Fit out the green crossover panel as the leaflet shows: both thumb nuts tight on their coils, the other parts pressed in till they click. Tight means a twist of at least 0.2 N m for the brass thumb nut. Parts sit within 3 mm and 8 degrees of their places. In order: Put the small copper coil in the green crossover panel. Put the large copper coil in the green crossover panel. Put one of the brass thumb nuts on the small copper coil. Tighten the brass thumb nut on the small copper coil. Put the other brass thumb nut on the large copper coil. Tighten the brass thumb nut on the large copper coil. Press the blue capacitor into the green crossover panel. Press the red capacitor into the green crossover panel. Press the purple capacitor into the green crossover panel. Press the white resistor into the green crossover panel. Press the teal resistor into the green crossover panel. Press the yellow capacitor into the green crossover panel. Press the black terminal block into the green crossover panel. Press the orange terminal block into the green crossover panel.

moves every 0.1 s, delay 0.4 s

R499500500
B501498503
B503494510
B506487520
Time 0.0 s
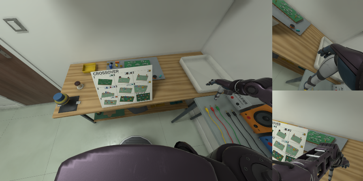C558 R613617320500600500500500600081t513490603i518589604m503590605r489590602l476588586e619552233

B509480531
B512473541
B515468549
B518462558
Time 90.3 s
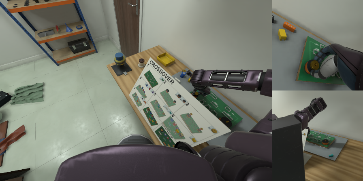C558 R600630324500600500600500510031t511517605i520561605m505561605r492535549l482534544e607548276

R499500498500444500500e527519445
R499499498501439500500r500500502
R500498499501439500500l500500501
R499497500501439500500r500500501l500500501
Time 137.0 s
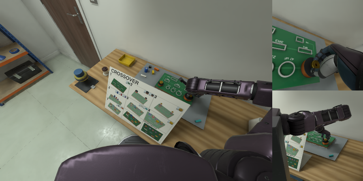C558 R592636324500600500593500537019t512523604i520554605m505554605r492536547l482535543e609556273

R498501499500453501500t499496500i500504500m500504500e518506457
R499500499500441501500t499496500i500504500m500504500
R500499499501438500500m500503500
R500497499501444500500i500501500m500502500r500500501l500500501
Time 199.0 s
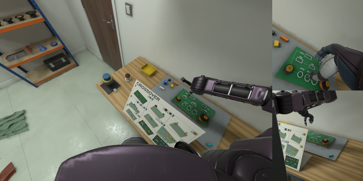C558 R591630325500600500584500555044t513511604i520567605m505568605r492534555l482533550e612557268

R479506545501481500500e480501530
R478506546501481500500
R478508545501481500500
R478511545501481500500
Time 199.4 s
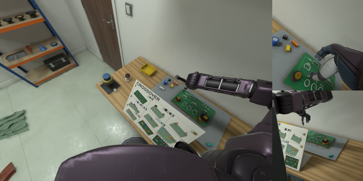C558 R585633338500600499572500569044t513511604i520567605m505568605r492534555l482533550e606558277

R479516545501481500500
R480520544501481500500
R483524536501484500500e469517524
R486526528501488500500e470518520
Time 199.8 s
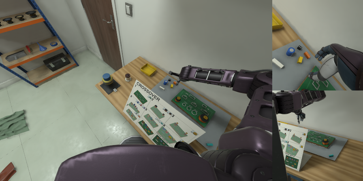C558 R577637356500600500553500585044t513511604i520567605m505567605r492534555l482533550e598560288

R491524517501493500500
R495520508
R499512502500499500500
R500505499
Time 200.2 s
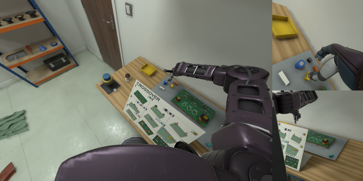C558 R570645371500600500532500595044t513511604i520567605m505568605r492534555l482533550e586566298

hold
hold
hold
hold
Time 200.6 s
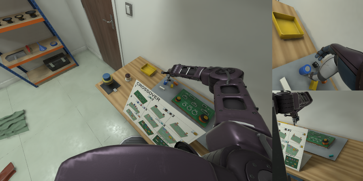C558 R569652375500600499527501596044t513511604i520567605m505567605r492534555l482533550e582570299

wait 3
R499505498
R499513498
R499520498
R499523499
R499524499
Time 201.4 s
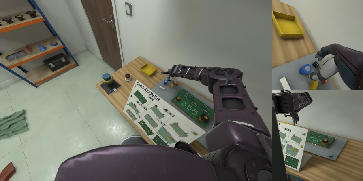C558 R569652375500600500527501596044t513511604i520567605m505567605r492534555l482533550e581570299

R499522499
R500517499
R499512499501500500500
R499507499
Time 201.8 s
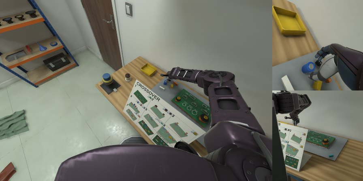C558 R569660374500600499527501596044t513511604i520567605m505567605r492534555l482533550e577577300

hold
hold
hold
Rt500505500i500495501m500495500
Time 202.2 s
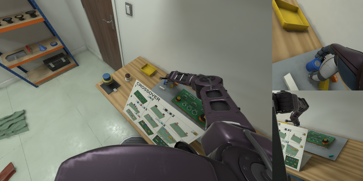C558 R569666374500600500527500596044t513511604i520567605m505567605r492534555l482533550e574581300

hold
Rt500505500i500495500m500495500
Rt500504500i500494500m500495500
Rt500504500i500494500m500495500
Rt500504500i500495500m500495500
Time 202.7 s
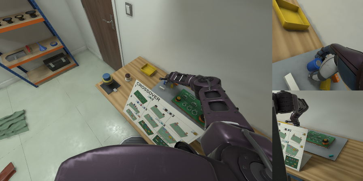C558 R569667374500600500527500596038t513514604i520564606m505564605r492534555l482533550e574582300

Rt500504500i500494500m500495500
Rt500504500i500496500m500495500
Rt500501500i500498500m500499500
Rt500506499i499497499m500498499
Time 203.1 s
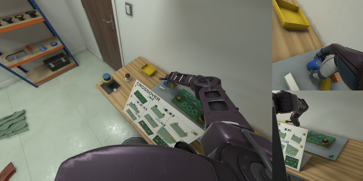C558 R569667374500600500527500596027t513518605i520558606m505558605r492534555l482533550e574582300

Rt501511497i499495498m500496498r500500498l500500498
Rt501514497i499494498m500495498
R499494498t501513497r500500497l501500498
R500483496t501513497i499493498m500494498l501501498e513484500
R506473488r500500498
R514468475500501500500r500500498l500500498
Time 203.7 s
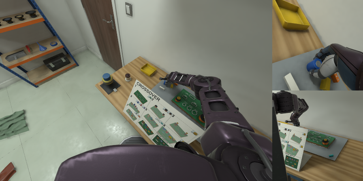C558 R569667374500600500527500596024t513519604i520556605m505556605r492534554l482533549e574582300

R521471461500503500500
R526476452500504500500r500500498l500500498
R529483447500504500500
R530488446499503500500r500500498l500500498e540485459
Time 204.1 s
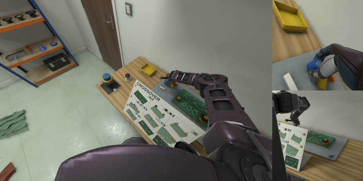C558 R570660372500600500527500596024t513520604i520556605m506556605r492534552l483534547e584574297

R530491445499503500500e536486456
R530494445499504500500e532489453
R531497444499504500500r499501499l500501499e528491452
R531499444500504500500
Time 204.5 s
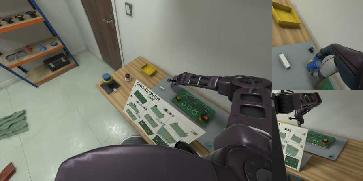C558 R580652354500600501532499595024t513520604i520556605m506556605r492533550l482534545e601567282

R530502444500504501500
R530505445500504501500
R529508448499504500500r500501499l500501500
R527511453499503500500
